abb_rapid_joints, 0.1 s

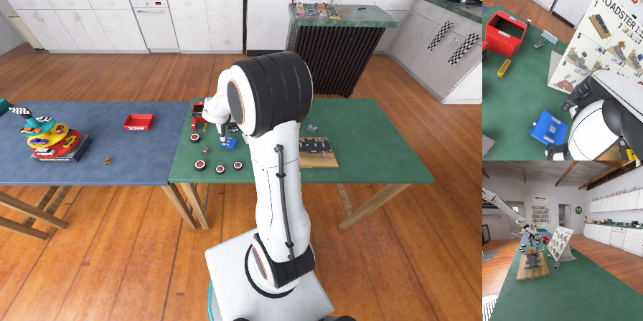R joints 0 19 114 -64 34 78, 652 -77 73, 0 0 -100, 74 -67 0, 45, tips 22 21 176, 21 112 178, 9 62 105, -14 57 93, -30 55 84. Torso joints 524. Base. Camera 11 127 733, 56 -24 -79, -39 -92 0
MoveAbsJ [0.4,18.9,114.1,-63.7,33.8,78.0], vmax, fine, tool0;
g_MoveTo 44.8;
Set_thumb [21.6,21.0,176.4];
Set_index [21.2,112.2,177.9];
Set_middle [9.0,62.0,105.4];
Set_ring [-14.4,56.7,93.2];
Set_little [-30.3,55.3,84.5];
Set_torso [523.8];
Set_base [0.0,0.0,0.0];

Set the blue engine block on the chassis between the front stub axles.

MoveAbsJ [0.6,20.4,114.4,-66.0,32.6,81.2], vmax, fine, tool0;
g_MoveTo 44.7;
Set_thumb [21.7,20.9,176.4];
Set_index [21.2,112.4,177.9];
Set_middle [8.8,62.0,104.8];
Set_ring [-14.1,56.5,92.9];
Set_little [-30.3,55.7,84.1];
